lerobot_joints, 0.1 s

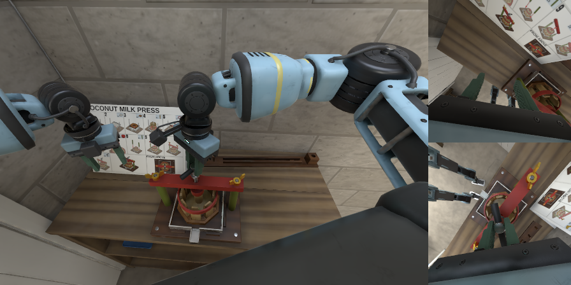R joints 118 25 -98 106 104 -78 -40, 413 -44 257, -7 12 -99, 87 49 0, 21. L joints 117 36 -104 92 -82 82 -121, 521 195 229, 0 0 -100, 8 -100 0, 64. Torso joints 475. Base. Head -16 45. Camera 145 -22 618, 68 -19 -71, -27 -96 0
{"right_j1.pos": 118.1, "right_j2.pos": 24.9, "right_j3.pos": -98.0, "right_j4.pos": 106.4, "right_j5.pos": 103.7, "right_j6.pos": -78.0, "right_j7.pos": -39.9, "right_grip.pos": 19, "left_j1.pos": 117.0, "left_j2.pos": 36.3, "left_j3.pos": -103.8, "left_j4.pos": 92.1, "left_j5.pos": -82.2, "left_j6.pos": 81.8, "left_j7.pos": -121.2, "left_grip.pos": 58, "t1.pos": 474.9, "forward.pos": 0.0, "left.pos": 0.0, "turn_left.pos": 0.0, "pan.pos": -15.9, "tilt.pos": 44.9}

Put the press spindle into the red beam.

{"right_j1.pos": 120.7, "right_j2.pos": 25.8, "right_j3.pos": -100.2, "right_j4.pos": 109.4, "right_j5.pos": 102.4, "right_j6.pos": -74.6, "right_j7.pos": -17.6, "right_grip.pos": 0, "left_j1.pos": 117.4, "left_j2.pos": 36.4, "left_j3.pos": -103.7, "left_j4.pos": 92.5, "left_j5.pos": -82.2, "left_j6.pos": 81.9, "left_j7.pos": -121.0, "left_grip.pos": 58, "t1.pos": 473.7, "forward.pos": 0.0, "left.pos": 0.0, "turn_left.pos": 0.0, "pan.pos": -15.9, "tilt.pos": 44.9}
